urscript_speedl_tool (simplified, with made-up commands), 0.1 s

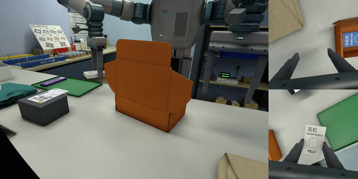R -172 198 712, 0 100 0, -54 0 84, 60. L 265 164 397, 0 100 0, -80 0 59, 96. Base. Camera 311, 1 37 93, 100 -2 0

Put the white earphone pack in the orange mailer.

right: speedl(in_tool([-0.152, -0.161, -0.029, -0.01, 0.02, 1.19]), a=5)
right: rq_move(156)
left: speedl(in_tool([0.000, 0.000, 0.000, 0.00, 0.00, 0.00]), a=5)
left: rq_move(63)
set_base([0.000, 0.000, 0.00])
